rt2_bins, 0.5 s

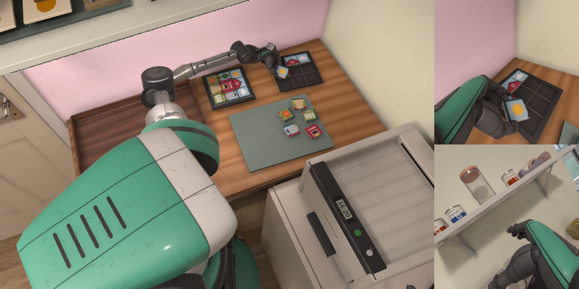R 517 -148 379, 60 78 -15, 79 -56 26, 96, tips 15 -12 123, 21 106 124, 4 106 125, -13 107 122, -28 104 102. L 351 732 68, 50 -18 -85, -36 -93 -1, 28, tips 14 -16 124, 15 -74 125, 6 -45 62, -10 -43 56, -22 -42 51. Base. Camera 152 -181 1096, -4 50 -87, 100 -4 -7

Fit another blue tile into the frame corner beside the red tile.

0 128 128 128 128 128 128 0 128 128 128 128 128 128 128 128 128 128 128 128 128 128 128 131 163 123 130 135 200 219 128 128 128 128 128 128 128 128 128 128 128 128 128 128 128 128 128 128
